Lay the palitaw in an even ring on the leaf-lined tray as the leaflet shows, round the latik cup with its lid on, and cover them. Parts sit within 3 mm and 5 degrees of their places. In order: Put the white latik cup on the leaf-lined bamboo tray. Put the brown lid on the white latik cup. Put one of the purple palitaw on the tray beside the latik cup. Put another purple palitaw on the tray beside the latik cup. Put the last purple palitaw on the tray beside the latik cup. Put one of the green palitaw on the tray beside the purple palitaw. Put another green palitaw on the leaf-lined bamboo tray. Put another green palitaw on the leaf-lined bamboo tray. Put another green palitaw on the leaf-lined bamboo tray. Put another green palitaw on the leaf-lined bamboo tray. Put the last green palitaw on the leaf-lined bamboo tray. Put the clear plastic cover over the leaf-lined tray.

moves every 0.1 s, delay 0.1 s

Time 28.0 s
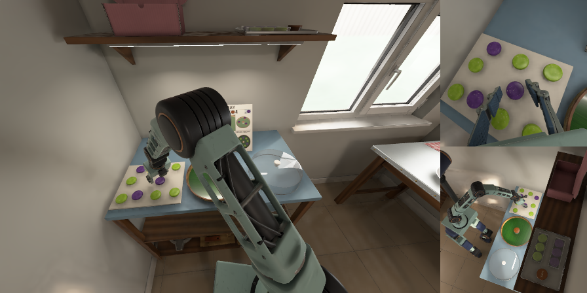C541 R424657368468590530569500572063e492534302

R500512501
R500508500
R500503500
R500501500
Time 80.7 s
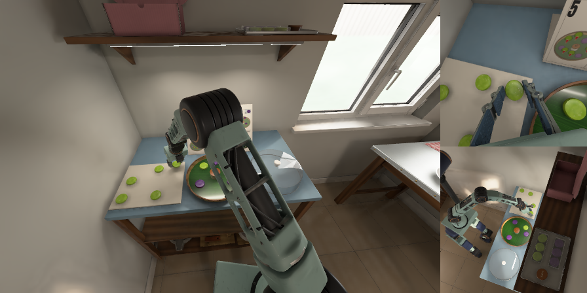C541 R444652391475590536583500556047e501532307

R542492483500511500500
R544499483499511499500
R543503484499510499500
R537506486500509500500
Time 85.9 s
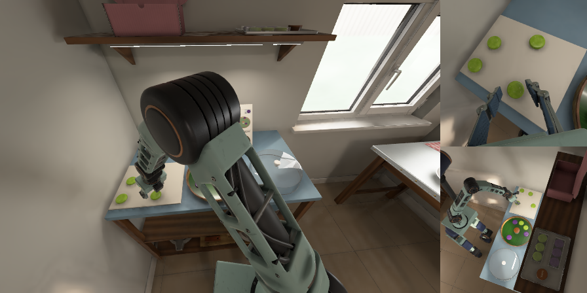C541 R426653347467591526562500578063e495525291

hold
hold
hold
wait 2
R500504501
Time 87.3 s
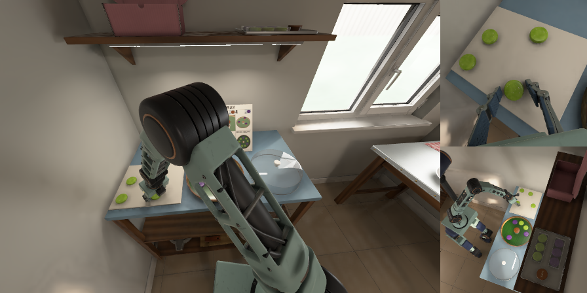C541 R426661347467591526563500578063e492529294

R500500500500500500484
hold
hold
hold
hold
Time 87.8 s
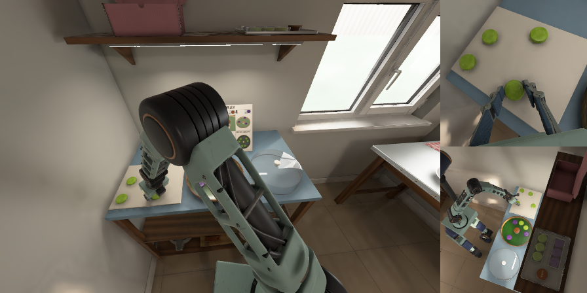C541 R426661347467591526563500578050e492529294

hold
hold
hold
hold
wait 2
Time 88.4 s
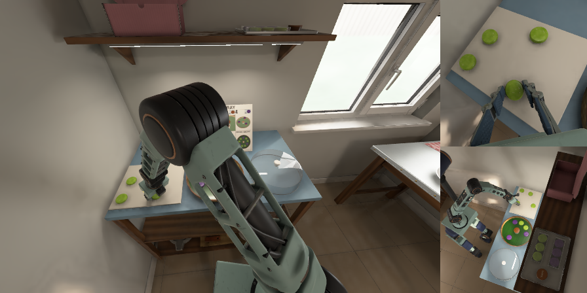C541 R426661347467591526563500578048e492529294

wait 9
R500493500
R500485500
R504473502500501500500
R510465506500502500500
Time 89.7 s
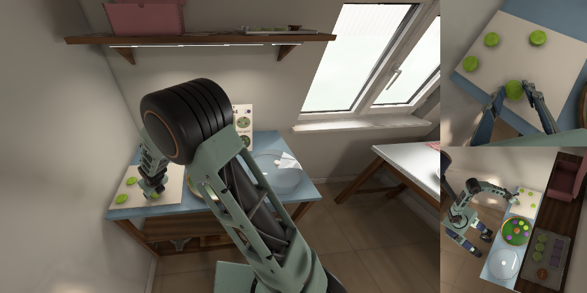C541 R426655348467591527563500578048e495525292

R523468514500503500500
R536477521500504500500
R543488526500504500500
R546496528500505500500
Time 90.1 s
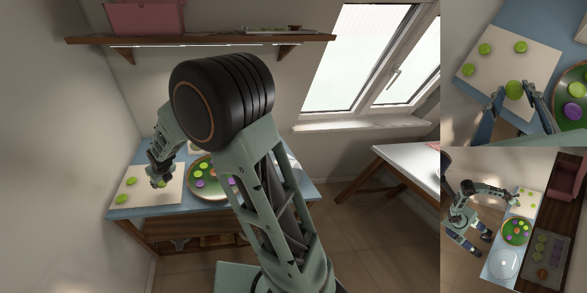C541 R440644356469590529567500574048e507518292

R547500528499505500500
R548500529500504500500
R547500528500504499500
R546500528500504499500
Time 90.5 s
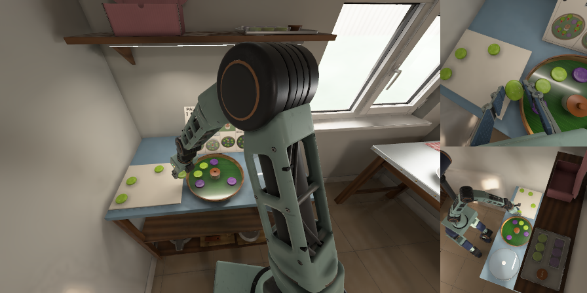C541 R461644368471591530572500569048e519517298

R547500529500505500500
R548501528500505500500
R547500528500504500500
R546500528500504500500
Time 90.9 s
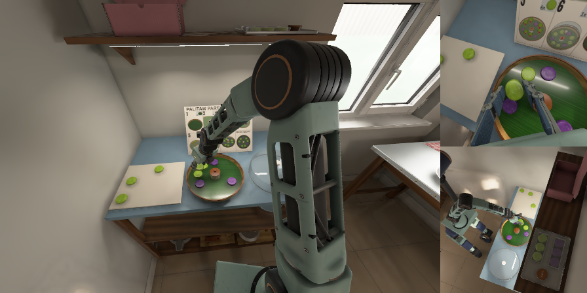C541 R482644381473591532577500564048e532518304

R547500528500505500500
R548501528500505499500
R545505526501504500500
R541510524501504500500e517511513
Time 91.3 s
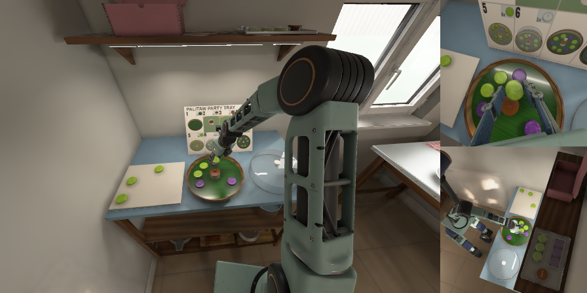C541 R503645392475591534581500559048e543521308

R530518518500504500500
R515523510500503499500
R507521504
R502514501
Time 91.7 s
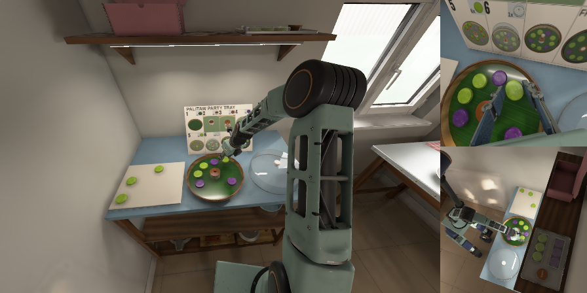C541 R511654398477591535583500556048e546527314

R501507499
hold
hold
hold
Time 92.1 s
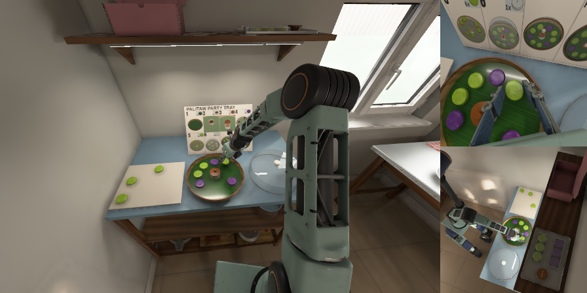C541 R512655397477591535583500556048e546527315

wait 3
R500504499
R500509498
R500513498
R500513499
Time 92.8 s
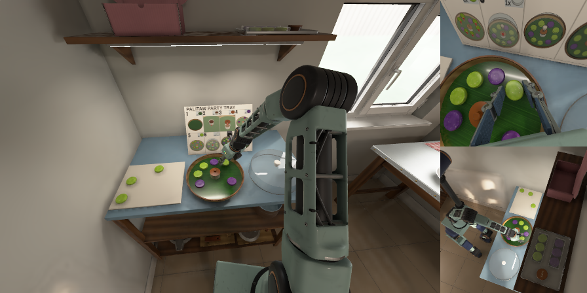C541 R512659397477591535583500556048e546529317

R500510500
R500506500
hold
R500500500
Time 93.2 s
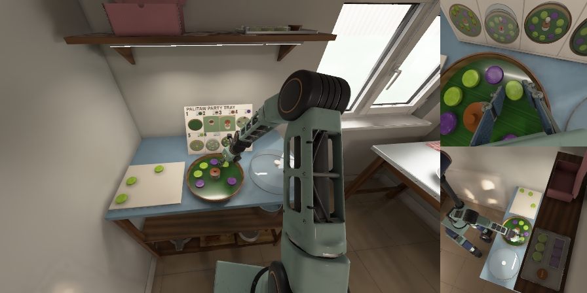C541 R511662397477591535583500556048e546531319

R500500500
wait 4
R500500500500500501512
hold
hold
hold
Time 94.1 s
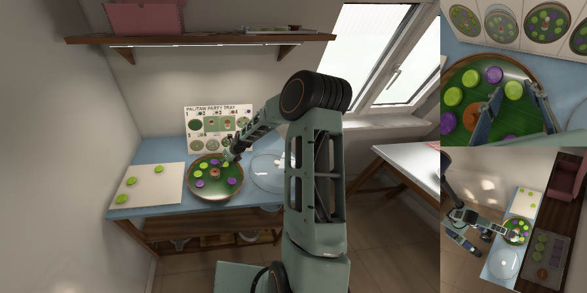C541 R512662397476591535583500556060e547531319

hold
hold
R500494500
R499486500
R496475500
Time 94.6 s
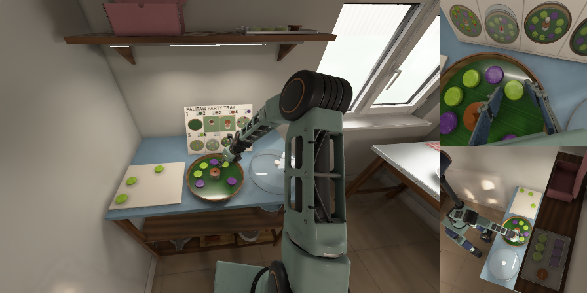C541 R512660397476591535583500556060e547529317

R490469499500499500503
R476469498
R461476496500498500500
R452487495
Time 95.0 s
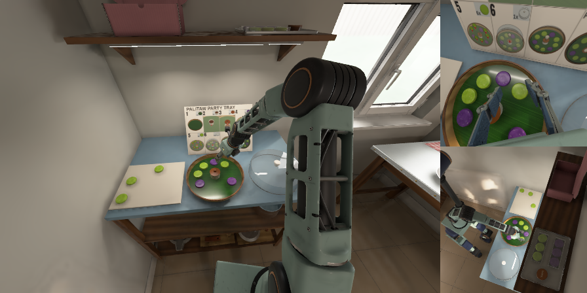C541 R504647396476590535582500557063e540523311

R449495495500498500500
R448500496500498500500
R447501495500498500500
R448500495500498500500
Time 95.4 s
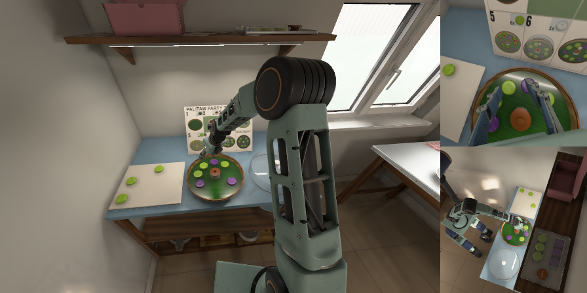C541 R482645394475591534581500559063e526524310

R448499495500498501500
R449500495501498501500
R448500495501498500500
R447500494500498500500
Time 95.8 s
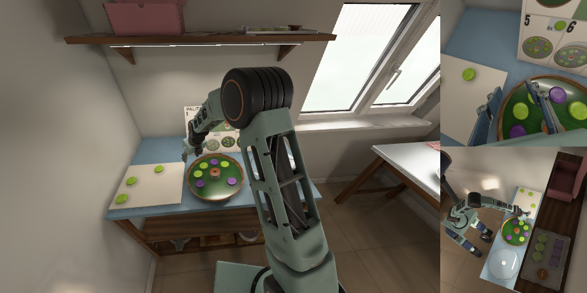C541 R459645392473590534579500562063e512528310

R448500495500498500500
R450500496501498501500
R448500495501498501500
R451503495
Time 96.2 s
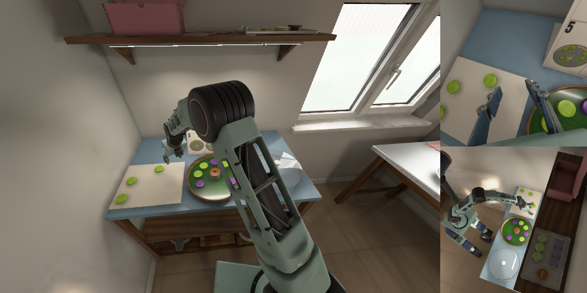C541 R436645390472590533577500564063e499535309

R454506496501498501500
R466512497
R478517498
R489516499500499500500
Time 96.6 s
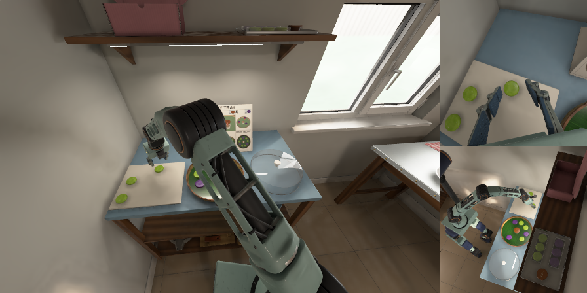C541 R419649389472590533576500565063e489543309

R497511500
R501506500
hold
hold
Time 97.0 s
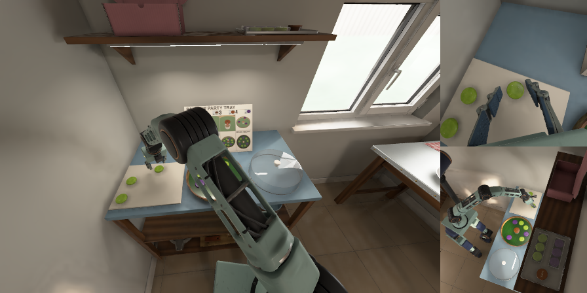C541 R417654388472590533575500566063e488545310

hold
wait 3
R500505500
R500510500
R500514500
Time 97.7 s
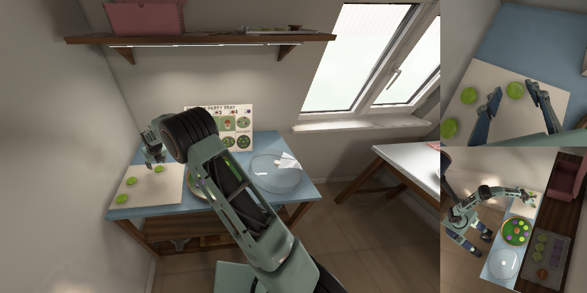C541 R417655388471590533575500566063e487546310

R501515500
R500512500
R500508500
R500504500
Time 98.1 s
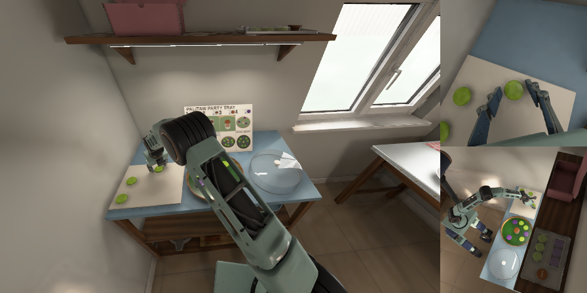C541 R417660388471590533575500566063e486549311

hold
hold
R500500500500500500484
hold
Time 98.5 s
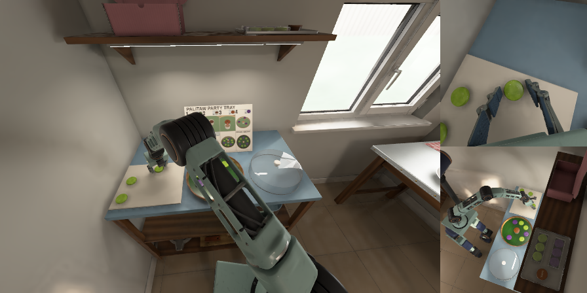C541 R417661389471590533575500566063e486549312

hold
hold
hold
hold
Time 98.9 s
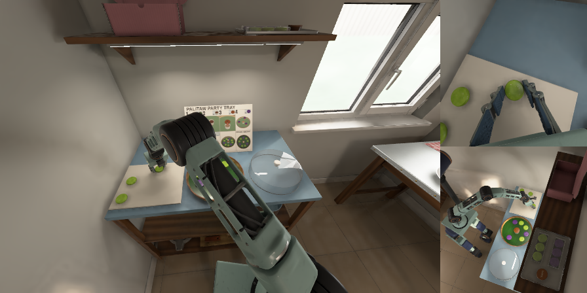C541 R417661388471590533575500566048e486549312

hold
hold
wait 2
R500494500
R501486500
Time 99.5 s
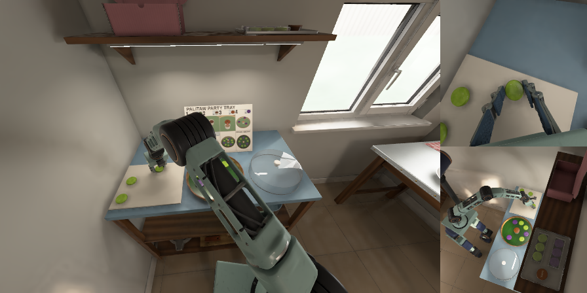C541 R417661388471590533575500566047e487548311

R504475500500502500500
R510468499500503500500
R524469499500505500500
R539477499500507500500
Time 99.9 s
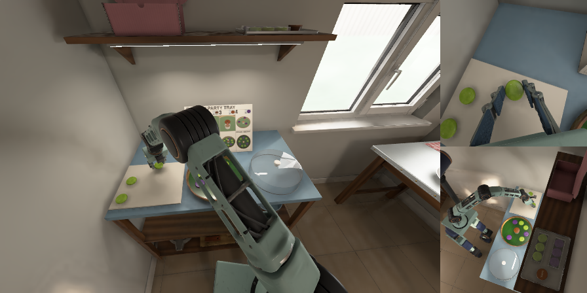C541 R420650388472590534577500563047e491539307

R548487498500507500500
R550496497500507500500
R552500498499508500500
R552500498499508499500
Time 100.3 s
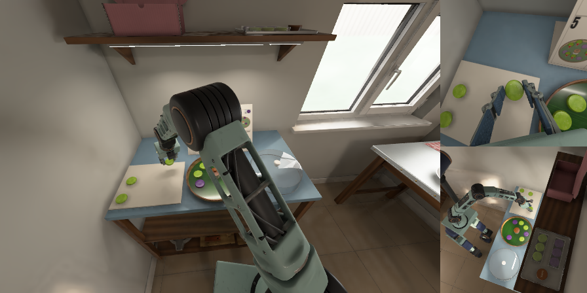C541 R441645387476590537584500555047e501529303

R553500498500508499500
R551500498500507499500
R552501498499507499500
R551500498499508500500
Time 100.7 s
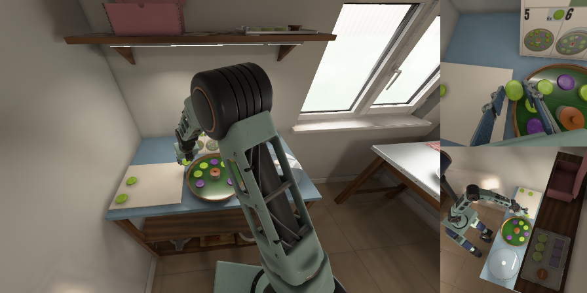C541 R465645386480590540590500544047e511522301

R551500498500508500500
R552500498500507499500
R553500498500507499500
R552500498500508499500
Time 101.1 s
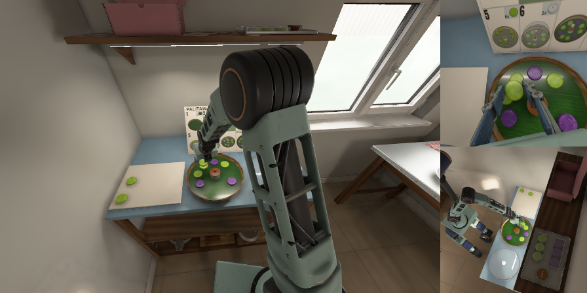C541 R487645385485590541594500534047e521517299

R552500498499508500500
R551502498499507500500
R548507498500507499500
R542512498500507499500
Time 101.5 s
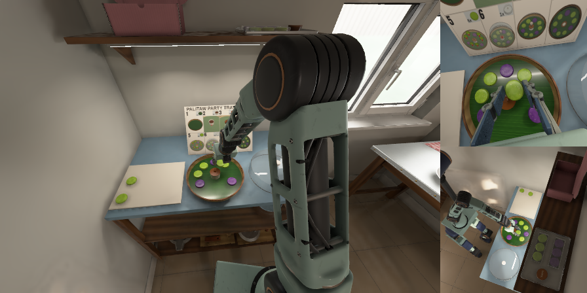C541 R510646384489590543597500523047e530515299

R530518498500506499500
R517523499500505500500
R506520500
R502513500
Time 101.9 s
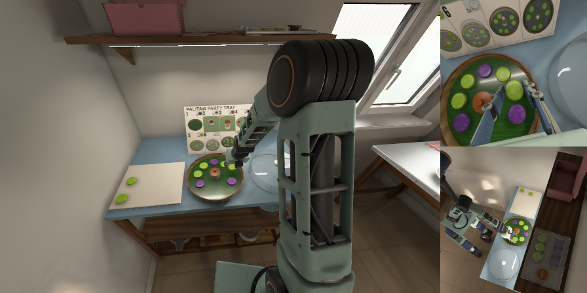C541 R521654383493590543599500515047e533519304

hold
R500502499
hold
hold
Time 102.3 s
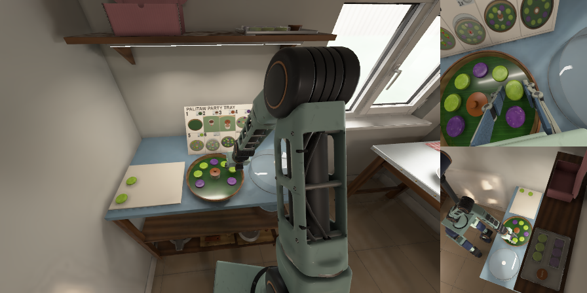C541 R521656383493590543599500515047e533519305

hold
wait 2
R499504500
R498508500
R499510501
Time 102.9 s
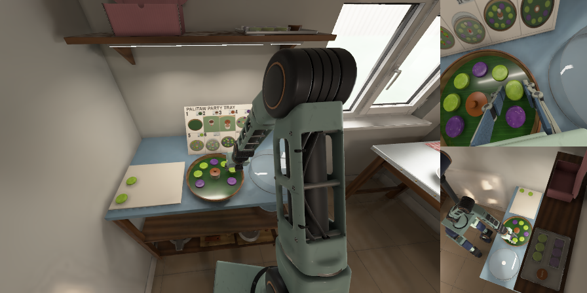C541 R521658383493590543599500515047e533520307

R499510500
R500509499
R500506500
hold
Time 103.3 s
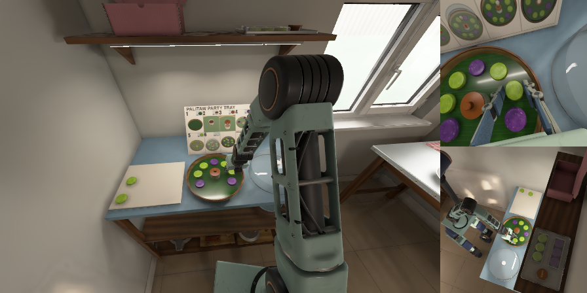C541 R521662383493590543599500515047e532522309

hold
hold
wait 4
R500500500500500500513
hold
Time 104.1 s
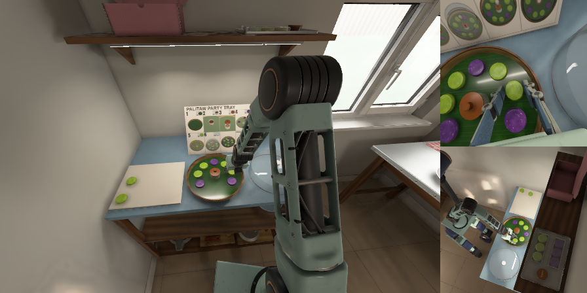C541 R521662383493590543599500515050e532522309

hold
hold
hold
hold
R500493500
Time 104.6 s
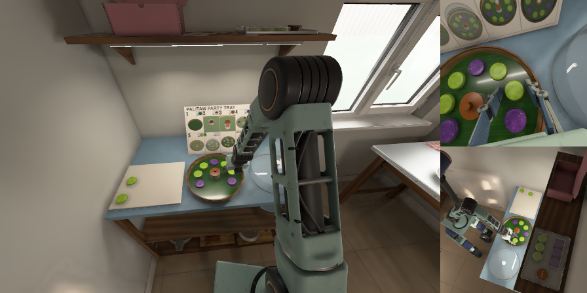C541 R521662383493590543599500515060e532522309

R499485500
R495474499500498500500
R489467498499496500503
R474469497500494500500
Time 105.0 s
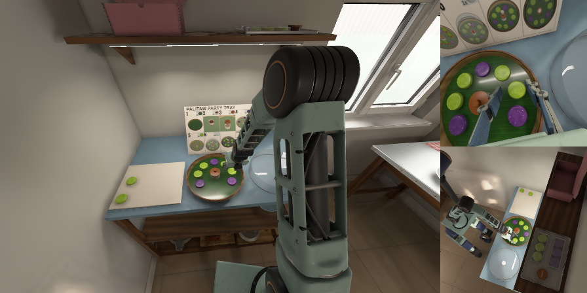C541 R518651383492590543598500518060e533517302

R458477496500492500500
R450489495500492499500
R447496494500492500500
R446500493499491500500
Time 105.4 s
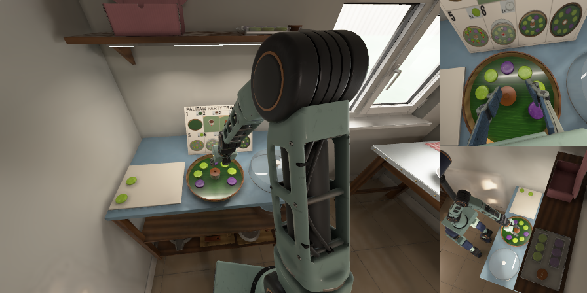C541 R498645381487590542595500530063e524515297

R447500495500491500500
R447500494500492500500
R447501493500492500500
R446500494500491501500
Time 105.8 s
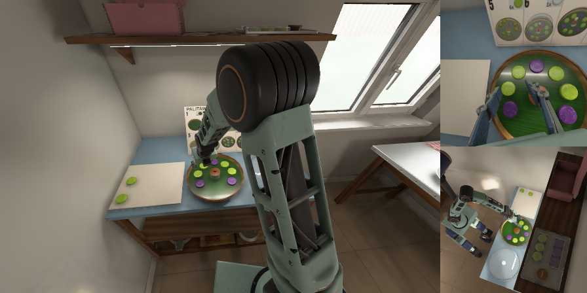C541 R474645378483590539591499542063e513518296

R446500494500491501500
R447499494500491501500
R447500493500491500500
R447500494500491500500e476512501
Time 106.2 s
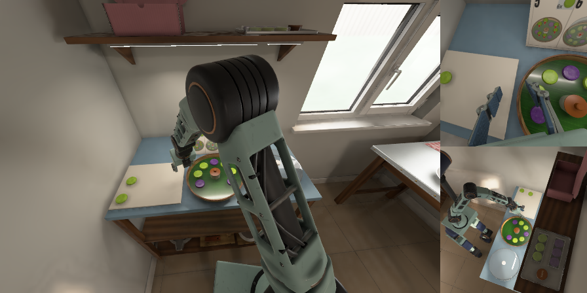C541 R451645376478590536584499554063e504522297

R446500494500491500500e476514501
R448500494500492501500
R447500493500492501500
R447500494500492501500
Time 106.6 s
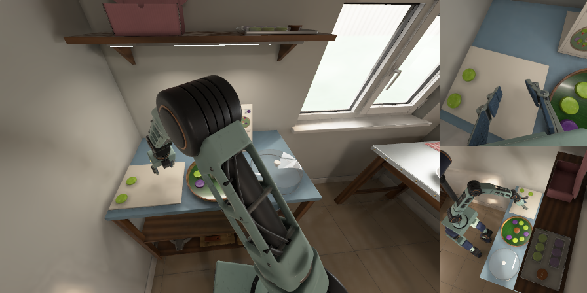C541 R427645373473591533577499564063e494529298

R447500494500491501500
R446500493500491500500
R448500494500492500500
R448502493500492501500
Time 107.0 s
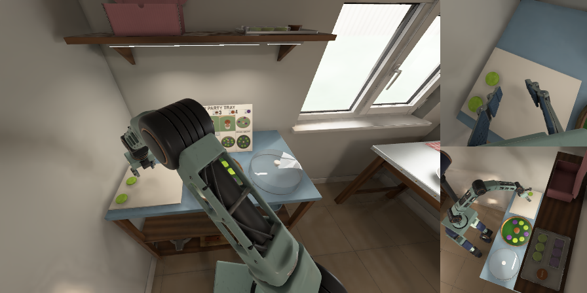C541 R403645370470591528568500573063e484540300

R454505495500492501500
R463512496500493501500
R476517498500495501500
R489517499501497501500
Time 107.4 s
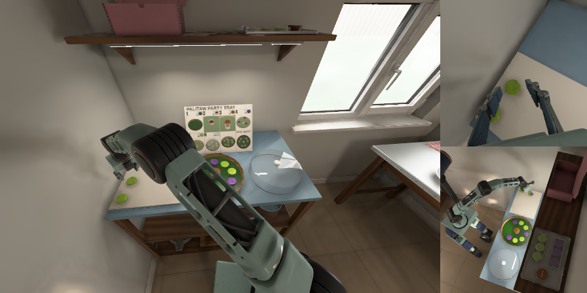C541 R387650368467591525560500580063e476553303

R497513500
R500507500
hold
hold
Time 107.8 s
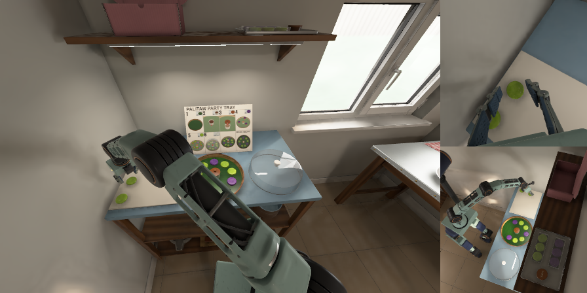C541 R386654368466591525559500580063e475554303

hold
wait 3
R500504500
R500509500
R500514500
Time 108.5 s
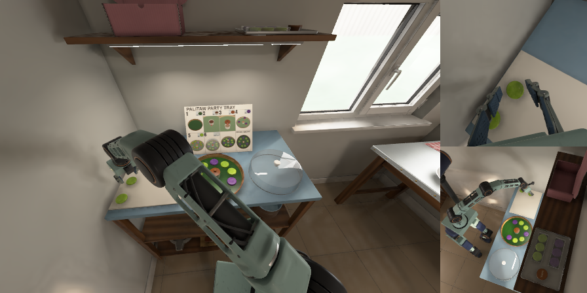C541 R386656368466591525559500580063e475555303

R500515500
R500513500
R500508500
R500503500
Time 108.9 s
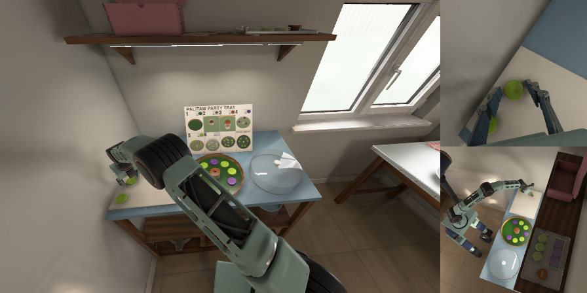C541 R386661368466591525559500580063e474558304

hold
hold
R500500500500500500484
hold
hold
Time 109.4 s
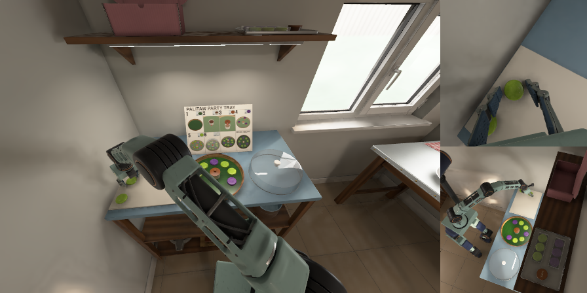C541 R386661368466591525559500580061e474558304

hold
hold
hold
hold
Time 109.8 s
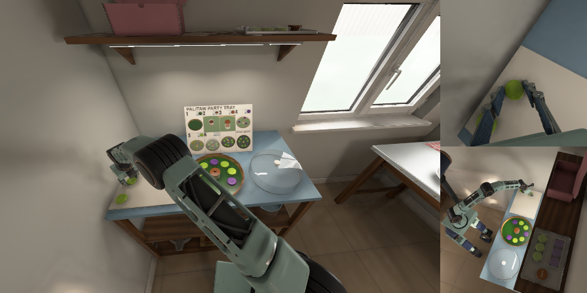C541 R386661368466591525559500580049e474558304

hold
hold
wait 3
R500500500500500500497
R500500500500500500496
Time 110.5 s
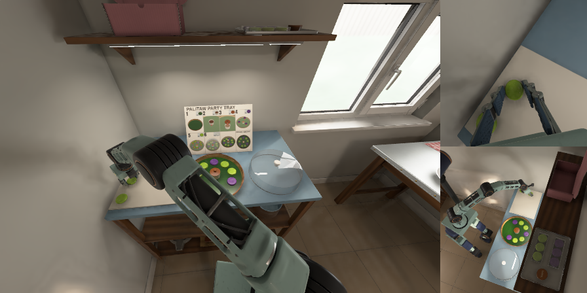C541 R386661368466591525559500580048e474558304

R500500500500500500490
R500500500500500500510
hold
hold
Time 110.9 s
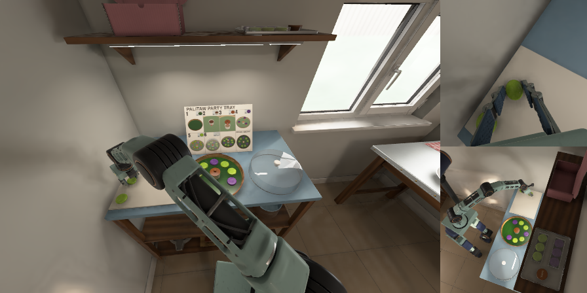C541 R386661368466591525559500580055e474558304

R500500500500500500492
hold
hold
hold
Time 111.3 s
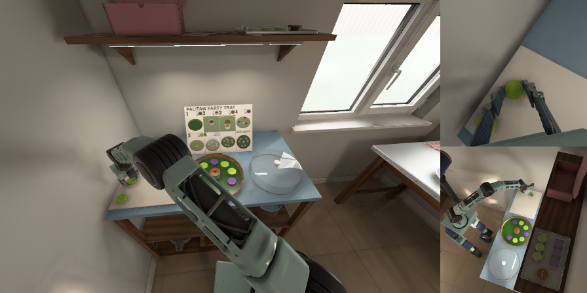C541 R386661368466591525559500580049e474558304

hold
hold
hold
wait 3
R500493500
